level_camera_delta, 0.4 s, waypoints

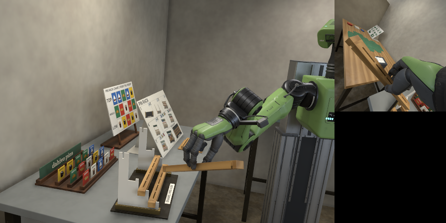R 106 313 729, -24 96 -11, -86 -26 -44, 20, tips 15 33 125, 23 67 126, 4 68 127, -9 33 68. Base. Camera 552, 2 23 97, 100 -7 0

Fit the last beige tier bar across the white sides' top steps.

R404542616528538491485t501512497i499495499m500494498r500500500 B500500500
